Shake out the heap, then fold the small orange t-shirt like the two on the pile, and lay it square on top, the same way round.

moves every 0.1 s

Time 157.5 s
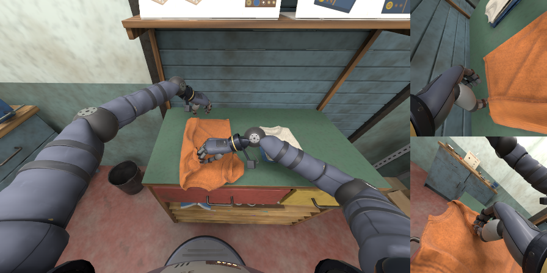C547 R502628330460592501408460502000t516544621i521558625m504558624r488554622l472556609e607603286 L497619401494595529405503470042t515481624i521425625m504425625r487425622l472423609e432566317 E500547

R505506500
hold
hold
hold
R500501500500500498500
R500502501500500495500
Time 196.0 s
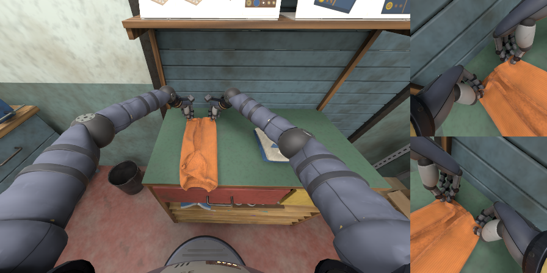C547 R511632404480598491474503597001t516541623i521556625m504557625r488552621l472554609e568583315 L481631404514599491466497406000t515459623i521445626m504444625r487450621l473448610e428571316 E500547

R500506500 L500505502
R501503500 L500502502500501501500t500497499i499503499r500498500l500498500
L501500502501502502500t500503500i500498499m500498500r500493500l499493500
R500500500 L502500502501502502500t500508501i500494500m500494501r500489500l499489500
L502499502501502501500t500507501i500495500m500496501r500492500l500492500
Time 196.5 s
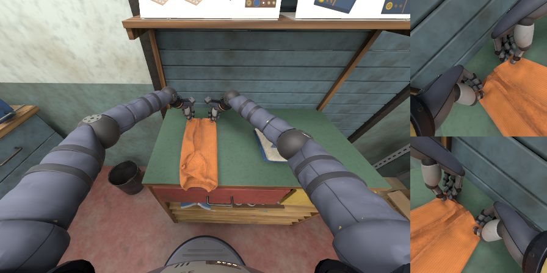C547 R511633404480598492474503597001t516541623i521556625m504557625r488552621l472554609e568583315 L481633406511599492463497407005t515462624i521443625m504442625r487444621l472442609e431571317 E500547

L501499502501502501500t500509501i500492500m500493500r500491500l500493500
L501500502501502502500t500504500i500496500m500497500r500496500
L503500502t500508500i500492500m500493500r500493500l500492500
L503499502500501501500t500503500i500497500m500497500r500497500l500496500
L502499502500502502500t500508500i500493500m500492500r500492500l500492500
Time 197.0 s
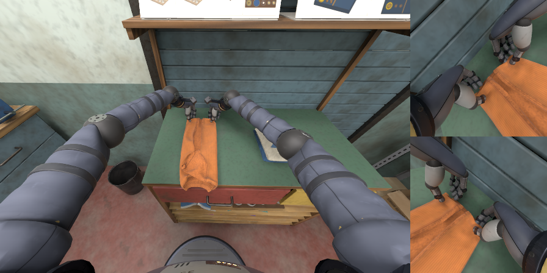C547 R511633404480598492474503597001t516541623i521556625m504557625r488552621l472554609e567583315 L482632407509599493460497408024t515473624i521433625m504434625r487433621l472431610e434572317 E500547

L502499502t500503500i500497500m500497500r500497500l500497500
L502499501501501501500t500508500i500492500m500492500r500492500l500492500
L501499502t500503500i500497500m500497500r500497500l500497500
L501499502t500508500i500492500m500492500r500492500l500492500
L502500501
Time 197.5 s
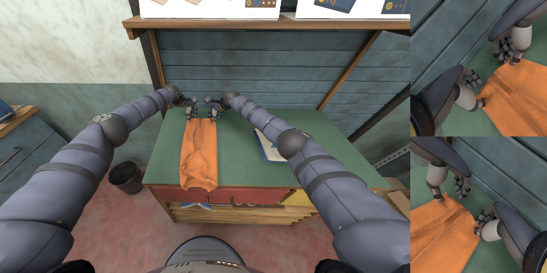C547 R511633404480598492474503597001t516541623i521556625m504557625r488552621l472554609e568583315 L483632408507600494459497409040t515480624i521426625m504425625r487425622l472423610e437571317 E500547

L502499501
L501498501i500499500
L500498501
L500498501
hold
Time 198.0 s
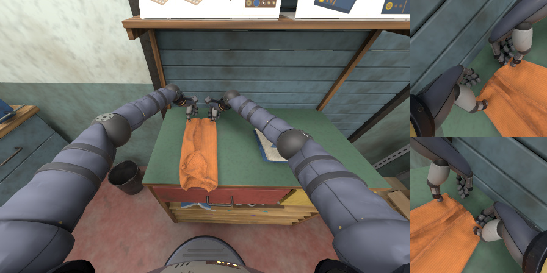C547 R511633404480598492474503597001t516541623i521556625m504557625r488552621l472554609e568583315 L483631409507600493458497409049t515485624i521421625m504421625r487420621l472419610e439571318 E500547

hold
hold
L500502498
L501505497
L501506496
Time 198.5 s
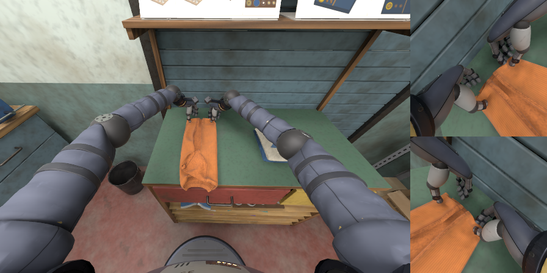C547 R511633404480598492474503597001t516541623i521556625m504557625r488552621l472554609e568583315 L484633408507600493458497409049t515485624i521421625m504421625r487420621l472419610e438572317 E500547

L500506496
L500505498
L500504499
L500503499500501500500
L500503500
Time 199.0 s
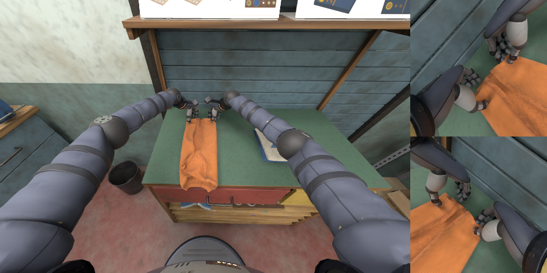C547 R511633404480598492474503597001t516541623i521556625m504557625r488552621l472554609e567583315 L484635407507600494458497409049t515485624i521421625m504421625r487420621l472419610e437573317 E500547

L500503500
L500503499
Lt500499500r500503500l501502500
Lt500494500i500503500m500501500r500506500l501506500
L500503498t501489499i500505500m500503500
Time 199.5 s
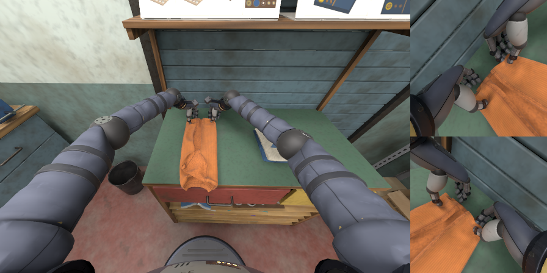C547 R511633404480598492474503597001t516541623i521556625m504557625r488552621l472554609e567583315 L484635407507600494458497409045t515482624i521423625m504421625r487425622l473423610e437573317 E500547

Lt501484497i500508499m500505499r500504500
L499503497t501484497i500509499m501507500r500503500l500503500
Lt501488497i500508498m501507499r500504500l500504500
L499502497t501492498i500506499m500507500r500504500l500505500
L499502497t500497500r500505500l500505499
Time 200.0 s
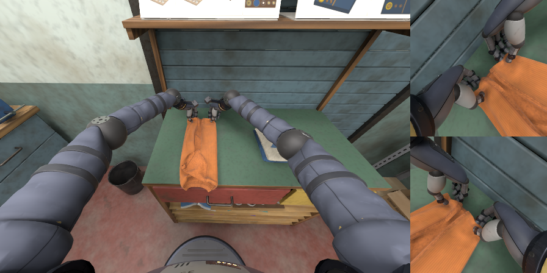C547 R511633404480598492474503597001t516541623i521556625m504557625r488552621l472554609e567583315 L483635406507600494458497409017t516464621i521435624m504429624r487431621l473429610e435573317 E500547

L498502497t500498500i500502500m500505500e495497499
R499500500 L497502496i500502500m500504500r500504500l500503500
L497502496m500504500l500502500
L498502497t500499500i500502500r500503500l500502500
L498502497t500497500i500503500m500504500l500502500
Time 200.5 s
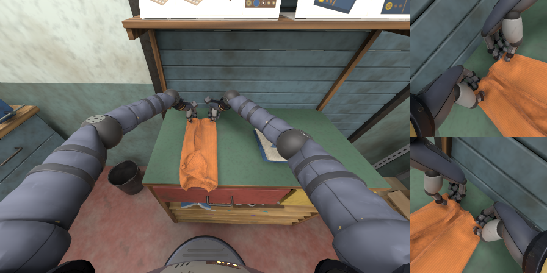C547 R511633404480598492474503597001t516541623i521556625m504557625r488552621l472554609e567583315 L483635405507600494458497409013t517462621i521437624m504432624r487436621l473434609e432572317 E500547

L498502497t500495499i499504499r500502500l500502500
L498502497t500495499m500504499l500502500
L498502497t500495499i500504500m500505500r500502500l500502500
L499502497i500503500l500502500
L499501497t500496499i500504499m500504500r500502500l500502500
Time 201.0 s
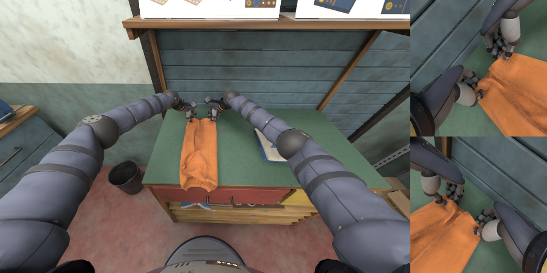C547 R511633404480598492474503597001t516541623i521556625m504557625r488552621l472554609e567583315 L482635404507600494458497409004t516457621i521440624m504436625r487439621l473437609e430572316 E500547

Lt500496499i500505499m500504499r500503500l500503500
R501500500 L500502499t500498500i500504500
L500502499t500497499i500504499r500502500l500502500
Lt500495498i500506498m500503499r500502500l500502500
Lt500495499m500503500
Lt500495499
Lt500494498m500503500r500501500l500501500
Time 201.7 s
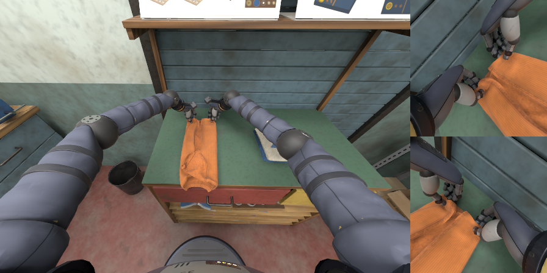C547 R511633404480598492474503597001t516541623i521556625m504557625r488552621l472554609e567583315 L482635403507600494458497409001t516457621i521441624m504440624r487443622l473441609e430572316 E500547

Lt500493497i499507498r500501500l500501500
Ll500501500
Lr500501500
Lm500503499
hold
Li500508498r500501500l500501500
hold
R499500500 L499502499
Lt501492497m501503499
hold
R500499500 L500501499
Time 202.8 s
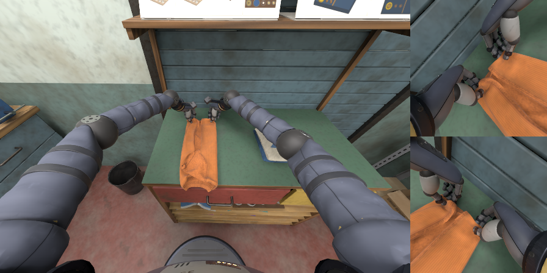C547 R511633404480598492474503597001t516541623i521556625m504557625r488552621l472554609e567583315 L482635403507600494458497409000t516456621i521441625m504442624r487445622l472443609e429572316 E500547

R500497500 L500499499500499500500r500501500
R500495500 L500496498i500509497l500501500
R500493499 L499491498499499499500
R501490498 L500486499499498499500
R501488497 L501484498499498499500
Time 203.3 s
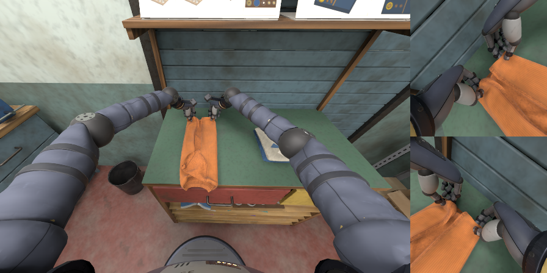C547 R511630403480598492474503597001t516541623i521556625m504557625r488552621l472554609e569582315 L482631402508599493460497408000t517457621i522441625m504442624r487446622l472444609e428570316 E500547

R500487497 L500484497499498498500
R500486496 L499484497500498498500
R500485495501500500500 L499484496500499498500
R500483494 L500483494501499498500e489488499
R500482493502500500500e512493500 L500482493501498497500
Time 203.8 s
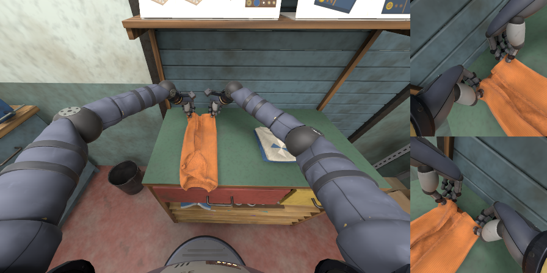C547 R511621401480598493474502597001t516541623i521556625m504557625r488552621l472554609e573580315 L482622400512599494463499407000t517457621i522441625m504442624r487446622l472444609e422564315 E500547

R500484494e511492500 L499485494
R499489495501500500500 L499489495500499498500
R500494498 L500494497
hold
hold
hold
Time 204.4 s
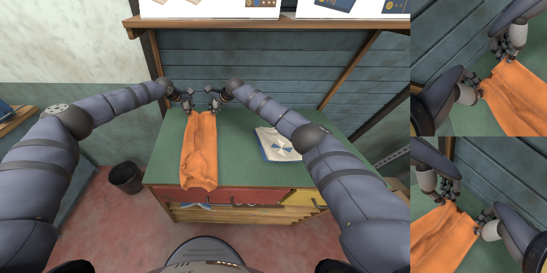C547 R511617399480598495475500597001t516541623i521556625m504557625r488552621l472554609e576578315 L482618398515599494464500407000t517457621i522441625m504442624r487446622l472444609e418562314 E500547

hold
R500495496 L500495497
R500490493501500500500 L499490493501499500500
R500486490502500500500 L499486490502499499500
R500484488502500500500 L500484488
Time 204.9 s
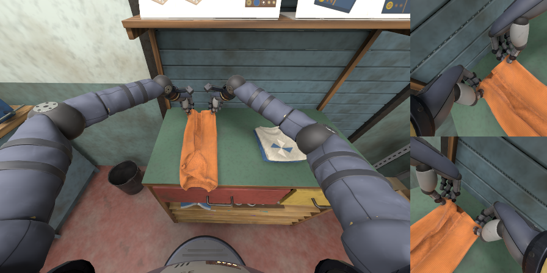C547 R511612396480598497474498597001t516541623i521556625m504557625r488552621l472554609e579577314 L482613395516599496465502406000t517457621i522441625m504442624r487446622l472444609e415559313 E500547

R500484488 L499484488501499499500
R500486488502500500500 L499486487502499499500
R500488486502499500500 L499488486
R500490484502500500500 L499489485502500499500e487489493
R499491483503500500500 L500491484503499499500e486490492
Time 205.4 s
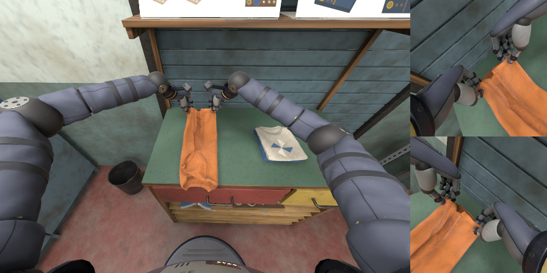C547 R511605388480598501475494597001t516541623i521556625m504557625r488552621l472554609e586576313 L481606388517599500466506406000t517457621i522441625m504442624r487446622l472444609e407554309 E500547

R500491483504500500500 L500491483504499499500
R500492483504500500500 L499492483504500499500
R500493484504500500500 L499494483503500499500
R500494487503500500500 L500495487503500500500
R500496490502499500500 L500496490502500500500
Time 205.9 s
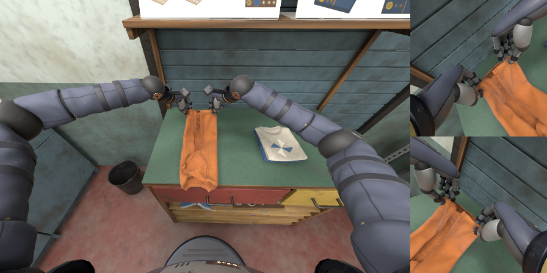C547 R511601380480598508474487596001t516541623i521556625m504557625r488552621l472554609e592577310 L481602380518598507467513406000t517457621i522441625m504442624r487446622l472444609e400552305 E500547

R500498495
L500499499
L500500500500500500500
hold
hold
hold
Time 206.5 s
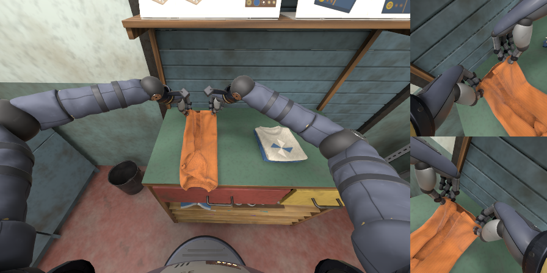C547 R511601380480598508474486596001t516541623i521556625m504557625r488552621l472554609e593577309 L481602379518598507467513406000t517457621i522441625m504442624r487446622l472444609e399552304 E500547

B497500501
B488500501
B474500500
B461500500
B451500500
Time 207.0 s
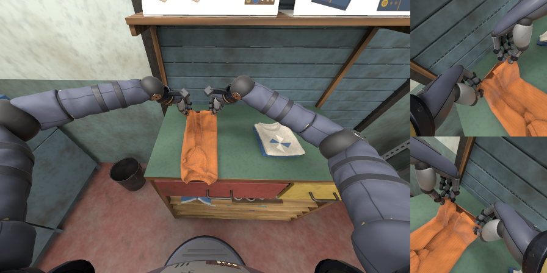C548 R511602379480598508474487596001t516541623i521556625m504557625r488552621l472554609e593577307 L481603378518598507467513406000t517457621i522441625m504442624r487446622l472444609e399552302 E500547

R500496494 B444500501
B441500501
B443500501
B450500500
B459500500
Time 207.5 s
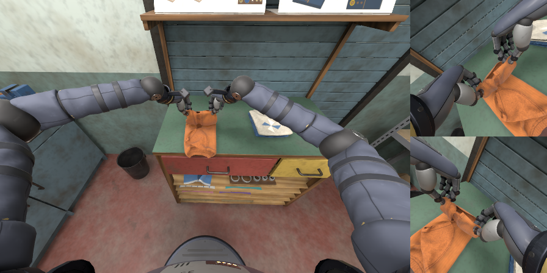C547 R511601380480598509474486596001t516541623i521556625m504557625r488552621l472554609e593577310 L481602379518598508467513406000t517457621i522441625m504442624r487446622l472444609e399552305 E500547

B470500500
B484500501
hold
hold
hold
